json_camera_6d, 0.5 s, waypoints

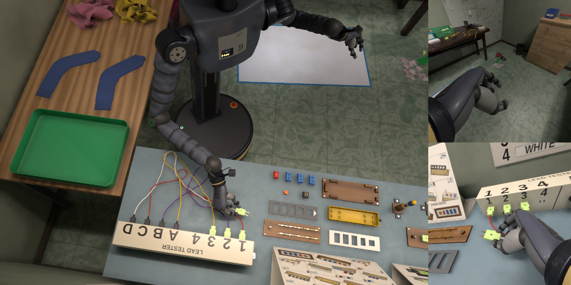R 93 283 1331, 67 54 51, -39 84 -38, 6, tips 15 30 124, 16 59 126, 6 44 66, -10 41 59, -21 40 53. L 641 -404 1428, 46 68 57, -64 70 -32, 21, tips 15 -22 124, 16 -73 126, 7 -43 74, -10 -41 66, -22 -39 60. Base. Camera 1383, 2 -40 -92
{"right": {"position": [0.093, 0.283, 1.331], "rotation": [0.632, -0.052, -0.773, -0.392, 0.839, -0.377], "gripper": 0.006, "thumb": [0.015, 0.030, 0.124], "index": [0.016, 0.059, 0.126], "middle": [0.006, 0.044, 0.066], "ring": [-0.010, 0.041, 0.059], "little": [-0.021, 0.040, 0.053]}, "left": {"position": [0.641, -0.404, 1.428], "rotation": [0.614, 0.221, -0.757, -0.640, 0.700, -0.315], "gripper": 0.021, "thumb": [0.015, -0.022, 0.124], "index": [0.016, -0.073, 0.126], "middle": [0.007, -0.043, 0.074], "ring": [-0.010, -0.041, 0.066], "little": [-0.022, -0.039, 0.060]}, "base": [0.000, 0.000, 0.000]}

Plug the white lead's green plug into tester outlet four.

{"right": {"position": [0.065, 0.258, 1.294], "rotation": [0.426, 0.007, -0.905, -0.668, 0.677, -0.309], "gripper": 0.000, "thumb": [0.016, 0.043, 0.121], "index": [0.018, 0.047, 0.122], "middle": [0.007, 0.045, 0.064], "ring": [-0.010, 0.042, 0.057], "little": [-0.021, 0.041, 0.052]}, "left": {"position": [0.641, -0.404, 1.428], "rotation": [0.614, 0.221, -0.757, -0.641, 0.700, -0.315], "gripper": 0.022, "thumb": [0.016, -0.022, 0.125], "index": [0.016, -0.072, 0.126], "middle": [0.006, -0.043, 0.074], "ring": [-0.010, -0.041, 0.066], "little": [-0.021, -0.039, 0.060]}, "base": [0.000, 0.000, 0.000]}
